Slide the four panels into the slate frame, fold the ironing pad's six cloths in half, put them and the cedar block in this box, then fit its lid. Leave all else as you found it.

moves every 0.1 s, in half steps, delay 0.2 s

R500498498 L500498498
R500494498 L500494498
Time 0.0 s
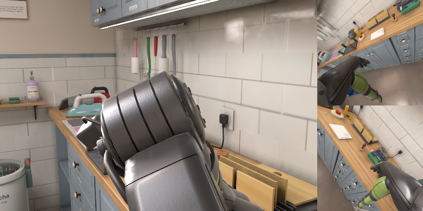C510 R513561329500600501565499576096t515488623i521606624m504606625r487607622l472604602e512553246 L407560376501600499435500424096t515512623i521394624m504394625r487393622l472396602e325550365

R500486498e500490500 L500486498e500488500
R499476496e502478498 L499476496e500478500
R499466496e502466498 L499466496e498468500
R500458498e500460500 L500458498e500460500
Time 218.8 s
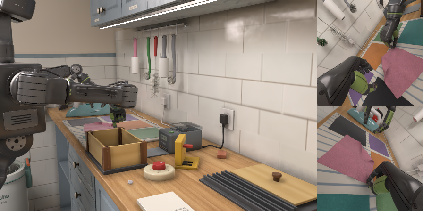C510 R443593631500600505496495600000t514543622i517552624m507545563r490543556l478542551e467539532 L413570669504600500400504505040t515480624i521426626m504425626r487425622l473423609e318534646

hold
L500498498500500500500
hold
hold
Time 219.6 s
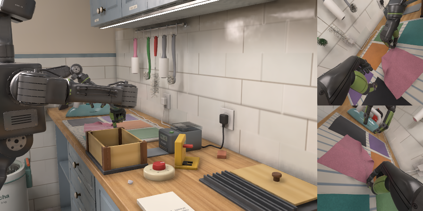C510 R443593631500600505496495600000t514543622i517552624m507545563r490543556l478542551e467539532 L414571668504600500400504505022t515472625i521435626m504435626r487433622l472432609e318534646

L520516471t501494498i499504499m500503499e512502502
L523518466500506500500t500497500i500503500m500504500e514502502
L525516466500506500500t500494498i500505499m500503499
L525518466500506500500t501484495i499510497m500505498
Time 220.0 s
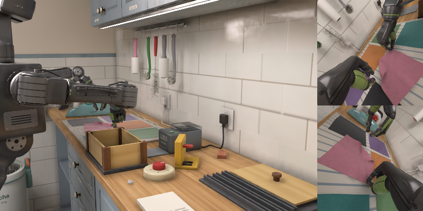C510 R443593631500600505497495600000t514543622i517552624m507545563r490543556l478542551e467539532 L418575663504600499400504508008t515464624i521442625m504441626r487442622l473440609e321535646

L523520466500506500500t500498499i500502499m500502499
L523518466t501494498i500503498m500503499
L522520470500504500500t500506502i500497501m500499501
L520526473
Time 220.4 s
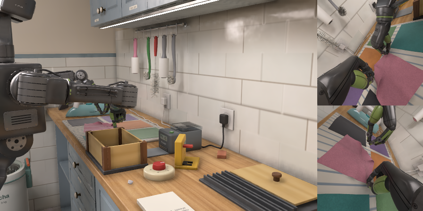C510 R443593631500600505497495600000t514543622i517552624m507545563r490543556l478542551e467539532 L423579656504600499401504512000t515458622i521446624m504445624r487442622l473441609e324537646

L515532479502502500500t500506502
L511534482
L508532487
L505528491
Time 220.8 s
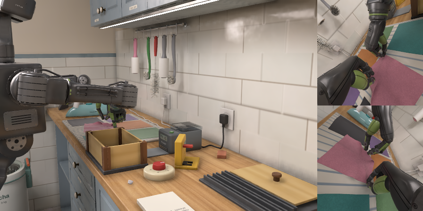C510 R443593631500600505497495600000t514543622i517552624m507545563r490543556l478542551e467539532 L427586652504600500401504514005t515463624i521443625m504444625r487442622l473441609e327540646

L503520493
L503512493
L503504495
hold
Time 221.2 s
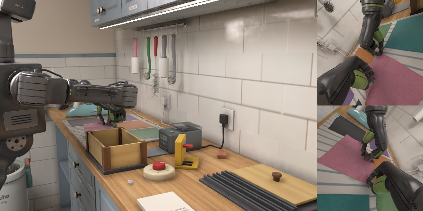C510 R443593631500600505497495600000t514543622i517552624m507545563r490543556l478542551e467539532 L428591650504600500401504514005t515463624i521443625m504444625r487442622l473441609e328542646

L500498498
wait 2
L500500498
L500502498
L499504496
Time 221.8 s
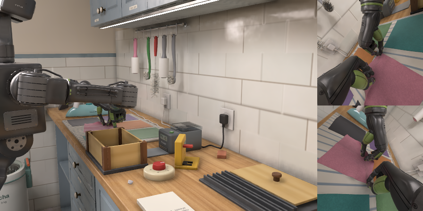C510 R443593631500600505497495600000t514543622i517552624m507545563r490543556l478542551e467539532 L428592651504600500401504514005t515463624i521443625m504444625r487442622l473441609e328542646

L499504496
L499504496
L502502500
L505500507
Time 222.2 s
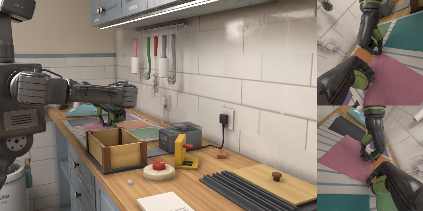C510 R443593631500600505497495600000t514543622i517552624m507545563r490543556l478542551e467539532 L428593650504600500401504514005t515463624i521443625m504444625r487442622l473441609e328543645

L509500517
L510500523
L510500525m499499500
L510500523m499499501
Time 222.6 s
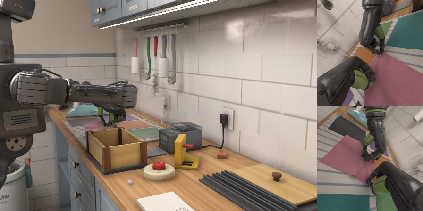C510 R443593631500600505497495600000t514543622i517552624m507545563r490543556l478542551e467539532 L429593654504600500401504514005t516463624i521443625m504444625r487443622l473441609e330543645

L510500523500500500500t498500501
L508500525m500498501
L508500523t498500500m500498501
L510500525
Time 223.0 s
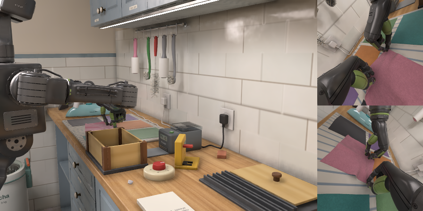C510 R443593631500600505497495600000t514543622i517552624m507545563r490543556l478542551e467539532 L432593660504600499401504514004t516462625i521443625m504444625r487443622l473441609e334544645

L510500525t498501500m500498501
L510500523
L508500523t501500500
L510500525
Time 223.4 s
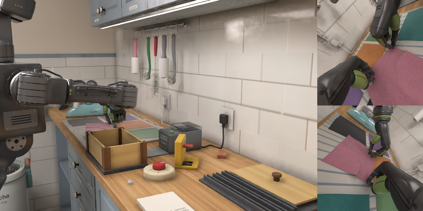C510 R443593631500600505497495600000t514543622i517552624m507545563r490543556l478542551e467539532 L434593664504600499401504514005t514464625i521443625m504444625r487443622l473441609e338544645

L510500525
L504500514
L499500506m500501500
hold
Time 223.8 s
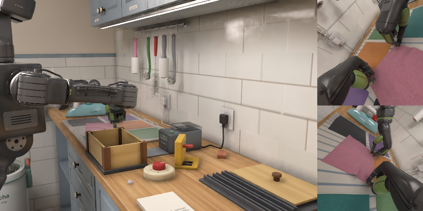C510 R443593631500600505497495600000t514544622i517552624m507545563r490543556l478542551e467539532 L436593669504600499401504514006t516463624i521442626m504442626r487443622l473441609e342544644

Lm500501499
Li500501499
L501498504t498501500
L504494510i501502499
L505486517
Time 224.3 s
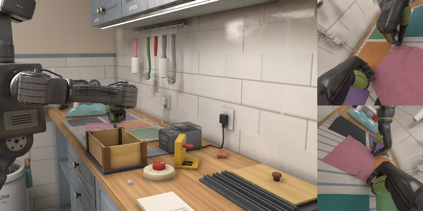C510 R443593631500600505497495600000t513544622i517552624m507545563r490543556l478542551e467539532 L436593670504600499401504514005t516463624i521442625m504443625r487443622l473441609e342544644

L508480523
L506470525i499500501
L504462526t500502500i499497501m500497500r500497500l500497500
L495460521500498500500t501502500
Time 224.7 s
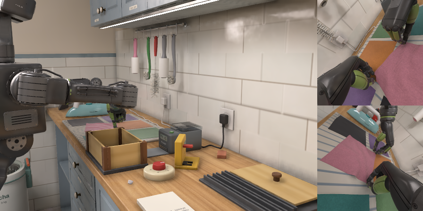C510 R443593631500600505496495600000t514544622i517552624m507545563r490543556l478542551e467539532 L437588675504600499401504514006t514464624i521443625m504443625r487442622l473440609e346542644

L486460516500494500500t501505500i500494500m500495500r500495500l500495500
L475462510502492500500t500506500i500494500m500495500r500495500l500495500
L468460505502490500500t500505500i500495500m500496500r500496500l500496500
L466460501500490500500t500507500i500493500m500493500r500493500l500493500
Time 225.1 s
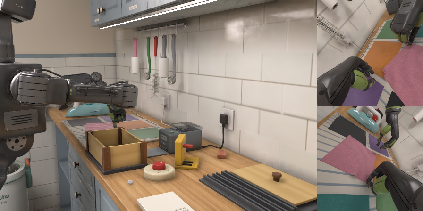C510 R443593631500600505496495600000t513544622i517552624m507545563r490543556l478542551e467539532 L433580679504600500401504510018t515469624i521437626m504437625r487436622l473434609e345539645

L466462501500490500500i500495500m500495500r500495500l500495500
L470466501500490502500t500507500i500493500m500493500r500493500l500493500
L476472500500490502500i500496500
L484478499500494500500t500505500i500495500m500495500r500495500l500495500
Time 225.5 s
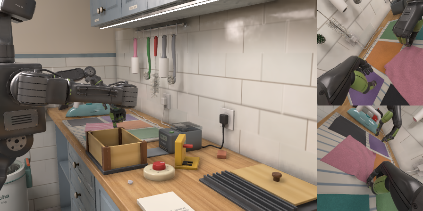C510 R443593631500600505496495600000t513544622i517552624m507545563r490543556l478542551e467539532 L426573680504600500400504502033t515477624i521429626m504429625r487429622l473427610e336536646

L488484498500496500500
hold
hold
hold
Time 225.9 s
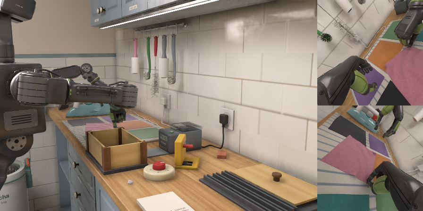C510 R443593631500600505496495600000t513544622i517552624m507545563r490543556l478542551e467539532 L424570680504600500400504499040t515480624i521425626m504425625r487425622l473423610e333535647

Lt500501500i500499500m500501500
Lt500508501i499491501m500509496r500506498l500501500
Lt500519501i497480501m501525479r501520487l502515496
Lt500526499i495474498m502529460r502534463l506534481
Lt501523498i496480497m502518461r502527456l506533463
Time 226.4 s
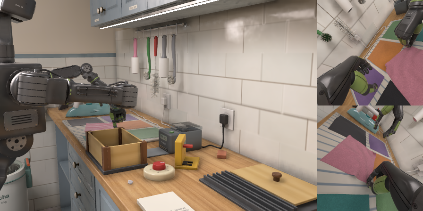C510 R443593631500600505497495600000t513544622i517552624m507545563r490543556l478542551e467539532 L424571680504600500400504499048t515489626i520415627m504439617r488435617l474428609e333535647

Lr501511466l502518458
Li499497499m500500489l500503475
Lr501500495l501500491
Lr500499495l501500496
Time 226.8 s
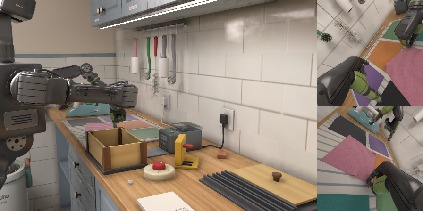C510 R443593631500600505496495600000t513544622i517552624m507545563r490543556l478542551e467539532 L424571680504600500400504499071t516512623i516395624m506457577r490461571l478461564e333535647

R501496496t503513495i502487494m500500501r500500501 L499498496t499484501i499511501r500499496
R501486496t503505498i501494498m500498503r500499502l501498503 L497498494i500517501
R499474496500502500500t502494501i499504501m500500506r500499505l501498506 L496498490t500486501i500515501l500500499e496496501
R495466497500506502500t502491502i499508502m500499506r500498505l501498507 L496500486498500500500t500488500i500513500e496496501
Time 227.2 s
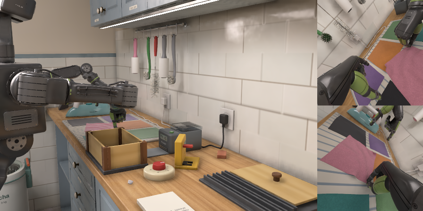C510 R443592631500600504497496600000t513542623i517553624m507543565r490542558l478541553e467538532 L424571680503600500400503499050t515497624i515409625m506457575r490460566l479461560e333535647

R491470497502514502500t501491502i498508502 L496502485496498499500t500487500i500513500
R491484497503524504500i499505501m500500502r500500502 L496504485496498499500t500495500i500504500m500500499r500500499
R488492498503528504500t500496500i499504500m500500502r500500502l500500502 L496506485494498501500t501487499i501512499m501500497r500500498l500500498
R488496498503530504500m500500502r500500502l500500501 L497508484494496501500t500498500i500503500m501500500r500499500l500501500
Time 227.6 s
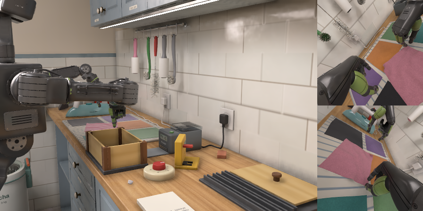C510 R441587631499600506510495599004t515533624i515560626m507544571r490541563l479539559e468536532 L423572677504600497400504498032t515486625i515421625m506456574r490460566l479461559e331535647

R488496498505530505500t501497500i500503500m500500502r500500502 L498510486494496501500t500502500m500500501r500500501l500500501
R488496498503530506500t500498500m500500502r500500502 L496510486494496501500t500502500r500500501
R486494498503530506500t500497500i500503500 L496510485494496499500
R486494498503530504500r500499501 L497510484494496499500
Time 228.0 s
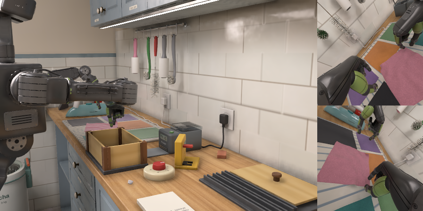C510 R439587631496600508530493595008t515530624i515563626m507544573r490541565l479539559e466536534 L423574675503600493400503495029t515484624i515424625m506457574r490460566l479461560e330536647

R485496496503530504500t500497500i500503500 L497510484492496499500
R487496496503530504500 L498510486492498501500
R489496498503530506500t500497500i500502500 L498508486494498501500
R488496498503530506500t500498500 L497508484494496501500
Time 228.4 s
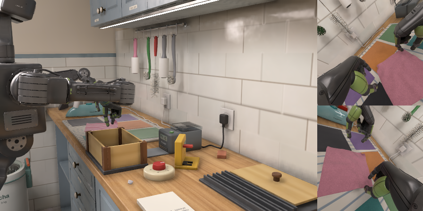C510 R436586631495599511551493586013t515527624i515566626m507543574r490540566l479539559e464537537 L422577672504599488400503492027t515483624i515424625m506456574r490460566l478461560e328537646

R487496496503530504500t500498500i499503500 L496510485494496499500
R485496496503530504500 L496510486494496499500
R486496498503530504500t500497500i500503500 L496510486494496501500
R488496498503530504500t500498500 L498510486494498501500
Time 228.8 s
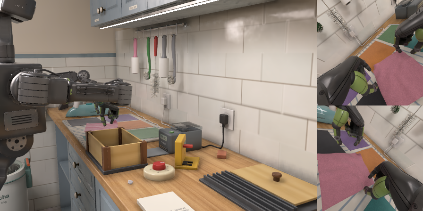C510 R433586632494599515570493572016t515525624i515569626m507543574r490540566l479539559e460538541 L422580670504598483401502489027t515483624i515424625m506456574r490460566l478461560e327539646

R488496498503530506500t500497500i500502500e475514520 L498510486494498499500
R488496498503530506500 L498510486494496499500
R485496496503530504500t501497500i500502500 L498510486494496501500
R487494496503530504500i500502500 L496512488496498501500
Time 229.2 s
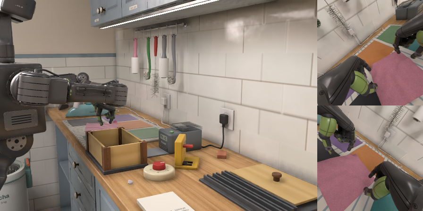C510 R430586632494598518584495554021t515522624i515571626m507543574r490540566l479539559e455540545 L421583667505598478401502487027t515483624i515424625m506456574r490460566l478461560e325540646

R486494498503530504500t500497500i500503500e471496523 L496514490498498500500
R486496498503530504500e472484525 L499516494498498500500
R487496496505530503500t500498500i500502500e473486522 L499518496
R489496496503530506500e473490521 L499520496
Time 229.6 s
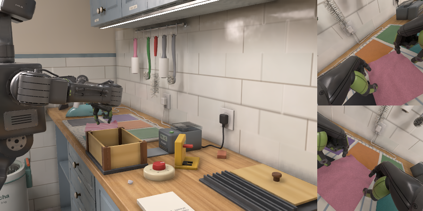C510 R427585632496598522594497533025t515519624i515575626m507543574r490540566l479539559e449539550 L421586666505597476401501485027t515483624i515424625m506456574r490460566l478461560e325542646

R489506498503524504500t500499500i500501500e473498519 L501516496
R494526499502514502500 L501514496
R497536496500506502500 L499512496
R497530496 L499508496
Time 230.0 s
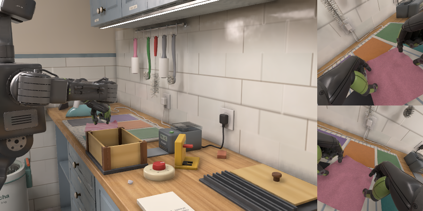C510 R425588632497597525599499516027t515518624i515576626m507543574r490540566l479539559e445539553 L421590666505597476401501485027t515483624i515424625m506456574r490460566l478461560e325543645

R499518496 L500502498
R499508496
L499498496
hold
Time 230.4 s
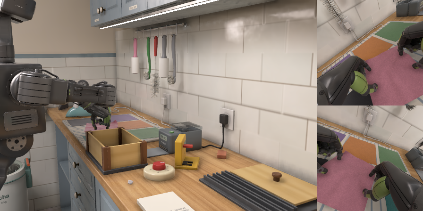C510 R425593632497597524599500515027t515518624i515576626m507543574r490540566l479539559e444541553 L421592666505597476401501485027t515483624i515424625m506456574r490460566l478461560e325544645

hold
R500498498
R500500498 L499500496
R500502498 L499504496
R500504498 L499504496
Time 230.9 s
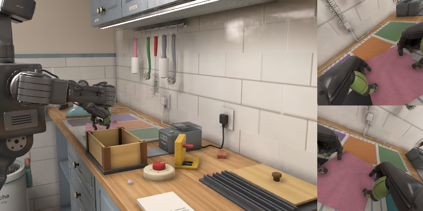C510 R425593632497597524599500515027t515518624i515576626m507543574r490540566l479539559e444541553 L421592665505597476401501485027t515483624i515424625m506456574r490460566l478461560e325544645

L501504496
L501504496
R500504498t500505500i500495500 L501506496t500495500i500504500
Rt501513498i502487498m500500498r500500498l500500498 Lt501486498i501512498m500500497r500500497l500500498
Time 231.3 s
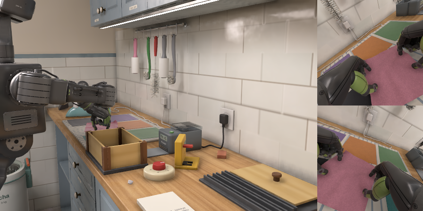C510 R425593632497597525599499515027t515518624i515576625m507543574r490540566l479539559e444541553 L421593665505597476401501485028t515483624i515424625m506456574r490460566l478461560e325544645

Rt501521496i502479495m500500497r500500497l501500497 Lt501478496i502519496l501500497
R498506498t501516497i502483496m500500497r500500497 Lt501478495i502517496m500500497r500500497
Rt500506499i500494499m500500497r500500497l501501497 Lt500489498i500507499m500500497r500500497l501499497
Rt499499501i499502502m500500497r500500497 Lt498517503i498484503m500500502r500500502l500500502
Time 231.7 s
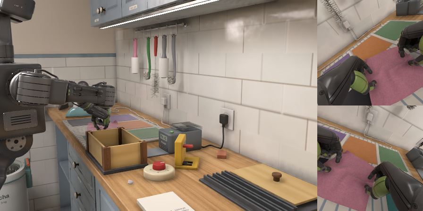C510 R425594633496597524599500516000t516536621i517557622m507543570r490540563l479539557e444542553 L421594665504597476401501485000t516464621i517444622m506457571r490460563l479461557e325545645

R499498496t499496502i499504502m500500497r500500497l500500498 L499498496t498522504i498480504r500499503l500500502
Rt499498501i499502501m500500497r500500497l500500498 Lt498524503
Rt500500501i500500501m500500497r500501498 Lt498519502i499491501m500500502r500500502l500500501
Rl500501498 Lt498516501i499495500
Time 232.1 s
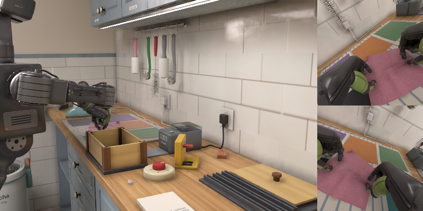C510 R425594633496597524599500515001t516535622i516559623m507544567r490540560l479540554e444542553 L421593665505597476401501485019t516477624i516428625m506457573r490459565l479461558e326545645

Rt500501500i500499500m500501498r500501499 Li499498500
R500500498i500499500r500501499 L496504499i500502500
Rm499500500 Lt498506500i500503500
Rt499499501i499501501m499500502r500501501l500500501 Lt498504500
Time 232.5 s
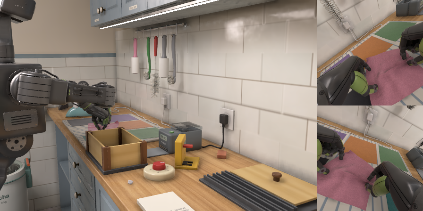C510 R425593633497597524599500515000t516536623i516558624m507544564r490541558l479541552e444542553 L421593665505597476401501485031t516487625i515425625m506457574r490460566l479461559e326544645

Rt499498501i499502501m500500503r500500502l500500502 Lt498502500
Rm500500503r500500503l500499503 Lt498501500
Rm500499503 Lt498500500
Rm500499503r500499502l501499502 L497504496500500502500t498499500
Rt500498501m500500503r500499502l501500502 L497506496501500504500t497498500
Ri500502501r500499502 L500506498499500504500
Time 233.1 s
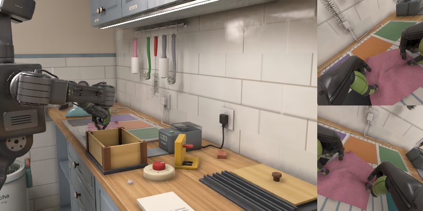C510 R425593633497597524599500515001t516535623i516558624m506543568r490541561l478540555e443542553 L421593665504597476401501485029t516485625i515426625m506457574r490460566l479461559e326544645

Rm500500502l500500502 L500506498499500506500t497497500
Rr499500501 Lt498496500i500501500
Rr499500501 Lt499496500
Rm500500501r500500501 Lt501497500
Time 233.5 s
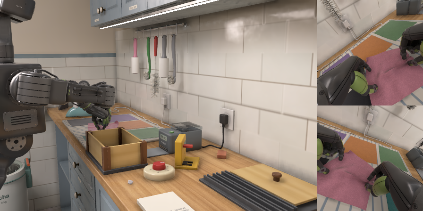C510 R425593633497597524599500515001t516535624i516559625m506543571r490540563l479540557e443542553 L421593665502597475401498485027t513484625i515426625m506457574r490460566l479461559e327544645

hold
Lt502497499
hold
hold
Lt500501500
hold
Rr500500501
L495508497500500500500i500499500
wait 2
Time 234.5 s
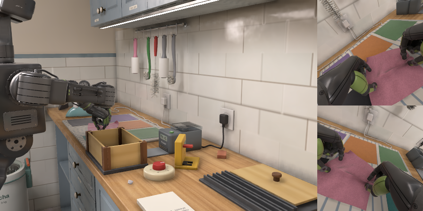C510 R425593633497597524599500515001t516535624i516558625m507543572r490540565l479540558e443542553 L421593665503597476401499485023t515480624i515426625m506457574r490460566l479461559e327544645

Lt500501501
Lt500502501
hold
Li499499501
Lt500499500i499500500
Rt499498501m500500501l500500501 Lt501490498i501509499m500500498r500500498l500500499
R502504498t499496501i499504501r500500501 Lt501481496i502517496m500500497r500500497l500500497
